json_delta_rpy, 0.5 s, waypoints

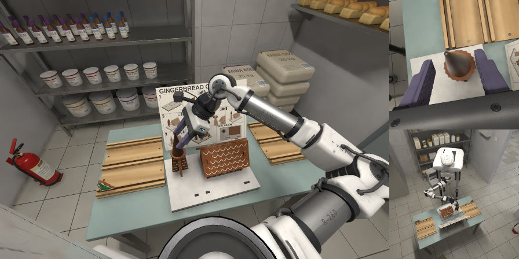R 552 188 226, -33 50 -80, 83 55 0, 51. Base. Head 19 47. Camera 245 26 639, 64 22 -73, 32 -95 0

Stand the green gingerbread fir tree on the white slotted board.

{"arm": {"position": {"x": -6.4, "y": 2.8, "z": 65.3}, "rotation": {"roll": -9.9, "pitch": -6.7, "yaw": -0.7}, "grip": 0.39}, "base": {"forward": -0.1, "left": 0.0, "turn_left": 0.0}}
